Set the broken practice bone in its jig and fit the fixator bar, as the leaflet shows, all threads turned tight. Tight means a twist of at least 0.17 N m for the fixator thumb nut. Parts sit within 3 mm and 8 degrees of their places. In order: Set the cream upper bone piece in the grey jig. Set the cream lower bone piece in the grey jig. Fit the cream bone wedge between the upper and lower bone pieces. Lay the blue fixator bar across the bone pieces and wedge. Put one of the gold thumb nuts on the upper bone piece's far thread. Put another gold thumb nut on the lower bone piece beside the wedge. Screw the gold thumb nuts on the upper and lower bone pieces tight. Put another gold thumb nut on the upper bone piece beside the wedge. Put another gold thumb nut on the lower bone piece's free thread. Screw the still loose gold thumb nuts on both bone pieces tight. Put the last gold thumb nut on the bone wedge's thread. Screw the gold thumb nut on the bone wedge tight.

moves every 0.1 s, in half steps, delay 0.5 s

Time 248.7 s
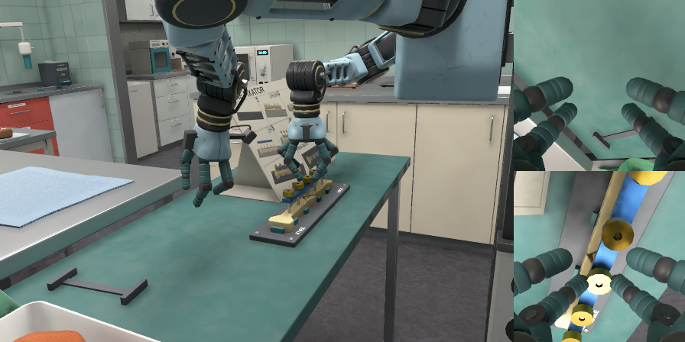C517 R528572493500600500599500485036t519474611i519526611m481517630r481483630e576516552 L472564447474595517545527415036t519526610i519474610m481472631r481529631e488479368

hold
hold
Rm500511500r500489500
Rm500510499
Rr500490499
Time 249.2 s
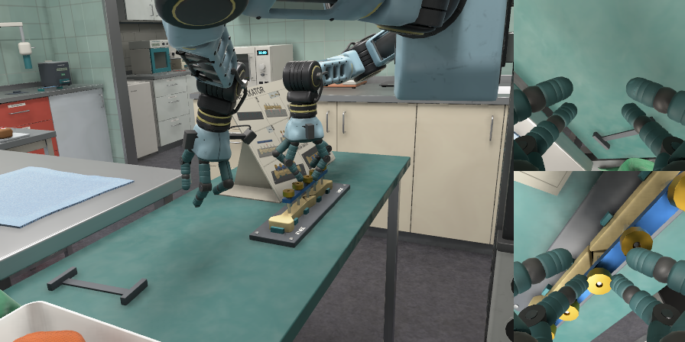C517 R526572493500600500598500520036t519474611i519526611m481517630r481483630e574514552 L472564447474595517545527415036t519526610i519474610m481472631r481529631e488479368

R503500501m500508500r500493500
R503500501m500502501r500499501
Rm500500501r500501501
Rm500498501r500503501
Rm500498501
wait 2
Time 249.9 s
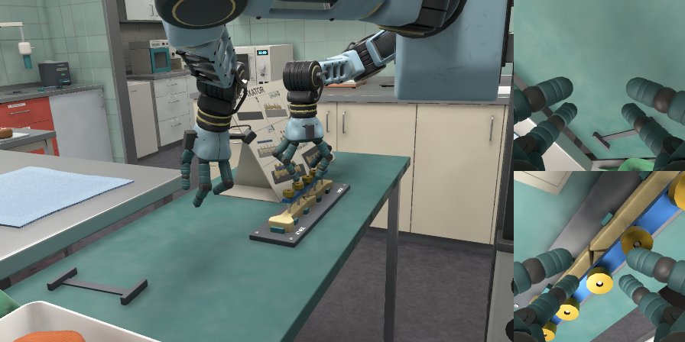C517 R526572493500600500598500520036t519474611i519526611m481526629r481473630e574514552 L472564447474595517545527415036t519526610i519474610m481472631r481529631e488479368

R510498501501546502500
R517496500501592502500
R524496496501630502500
R524498493500642500500
R523498487498644501500
R519500485498646501500
R517500482500646500500e513536479
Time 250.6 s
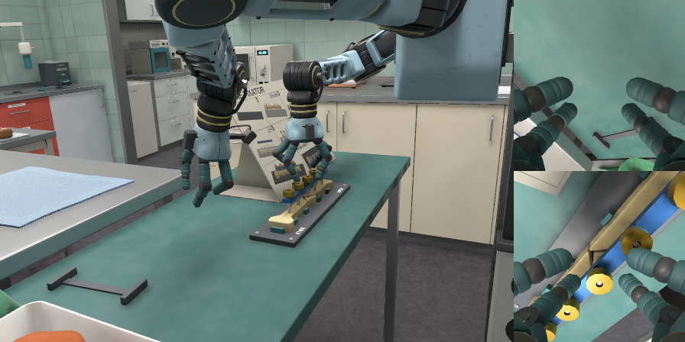C517 R526572493500600500599500515036t519474611i519526611m481526631r481475631e574514552 L472564447474595517545527415036t519526610i519474610m481472631r481529631e488479368

R513500479500646500500
R506502477500646500500
R503504476498638501500
R502504484500600500500
hold
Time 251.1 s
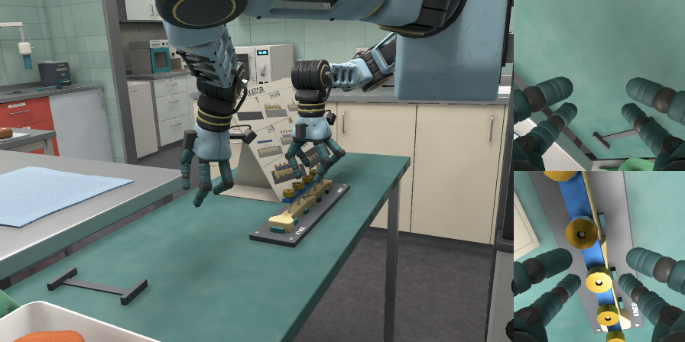C517 R530572491499600500568501427036t519474611i519526611m481526631r481475631e579521550 L472564447474595517545527415036t519526610i519474610m481472631r481529631e488479368

hold
hold
hold
Rm500493500r500508500
Rm500485497r500516496
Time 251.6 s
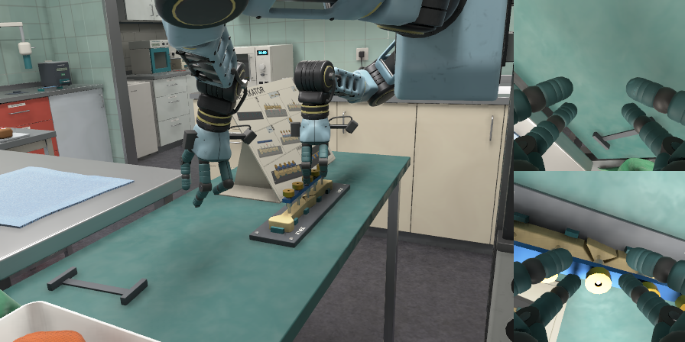C517 R531572487500600500477500403036t519474611i519526611m481526631r481475631e581530544 L472564447474595517545527415036t519526610i519474610m481472631r481529631e488479368

Rm500481494r500518494
Rm500482493r500518493
Rm500482493r500518493
Rm500482493
hold
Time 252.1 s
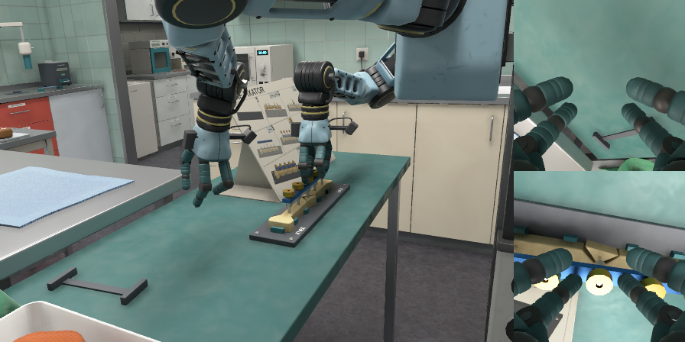C517 R531572487500600501469501405036t519474611i519526611m481523631r481478631e581530543 L472564447474595517545527415036t519526610i519474610m481472631r481529631e488479368

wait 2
R502498506500458500500
R504498514500414500500
R502498521500378500500
R499498520500374500500
R497498514500408500500
R500498507500450500500
hold
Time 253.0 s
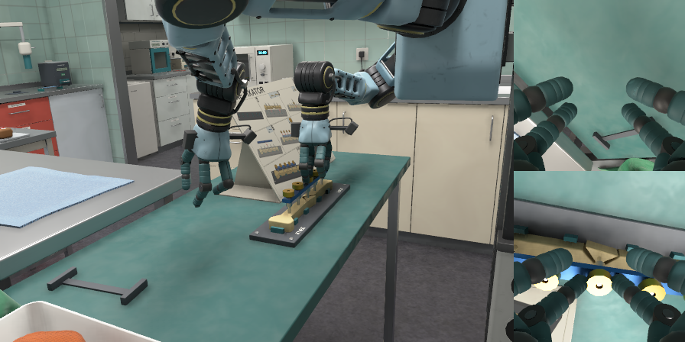C517 R532572487500600501473501404036t519474611i519526611m481517630r481482630e581530543 L472564447474595517545527415036t519526610i519474610m481472631r481529631e488479368

hold
hold
hold
R502498499500508500500
R502498499500518500500
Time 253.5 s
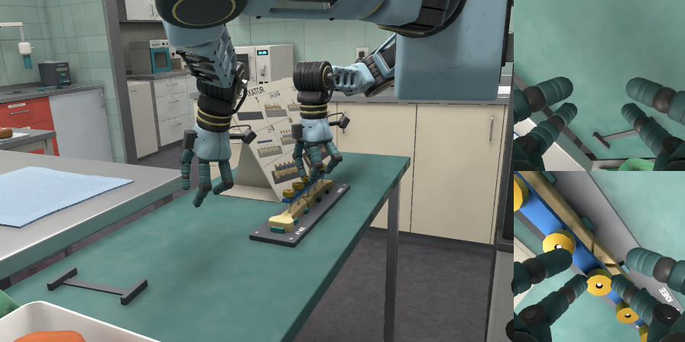C517 R531572490500600500543500410036t519474611i519526611m481517630r481482630e580523549 L472564447474595517545527415036t519526610i519474610m481472631r481529631e488479368

R501498497500524500500
R501498497499526503500
R501498497499518503500
hold
R502498499500504500500
hold
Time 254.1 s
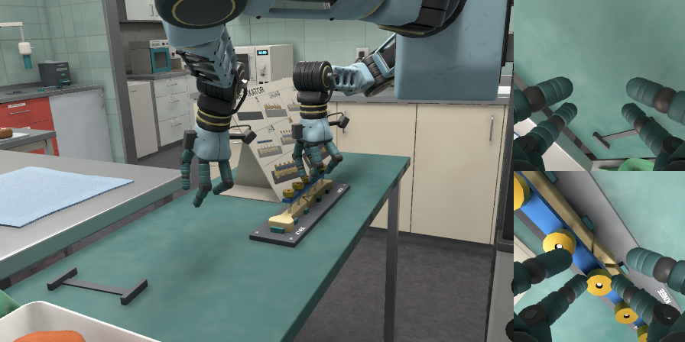C517 R531572490500600500541500409036t519474611i519526611m481517630r481482630e580524549 L472564447474595517545527415036t519526610i519474610m481472631r481529631e488479368

hold
hold
hold
hold
hold
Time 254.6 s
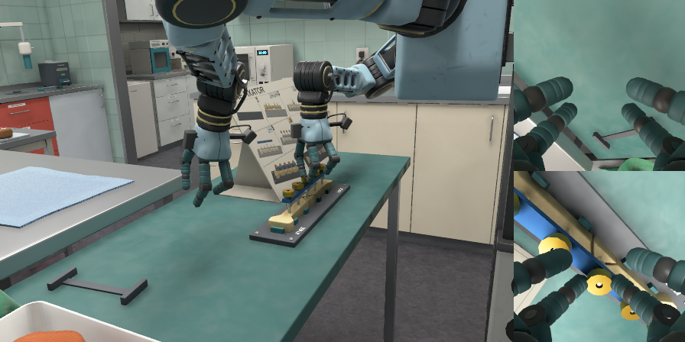C517 R531572490499600500530500405036t519474611i519526611m481517630r481482630e580525548 L472564447474595517545527415036t519526610i519474610m481472631r481529631e488479368

hold
R502498496500518500500
R503498493500536500500
R503498491500552500500
R502498489501558502500
R502498489501558502500
R501498490498558501500
R499498488498558501500
R501498490498556501500
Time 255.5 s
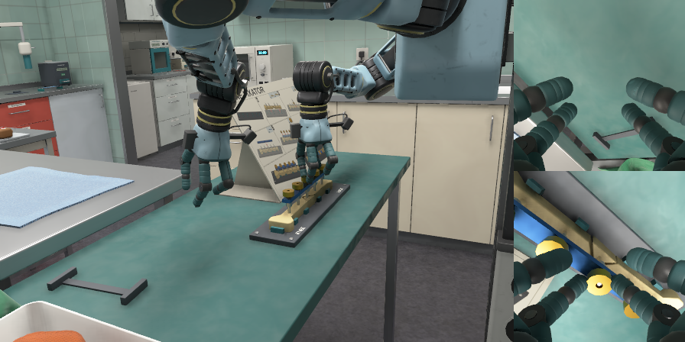C517 R531572489500600500519500402036t519474611i519526611m481517630r481482630e580525547 L472564447474595517545527415036t519526610i519474610m481472631r481529631e488479368

R500498493501540502500
hold
hold
hold
hold
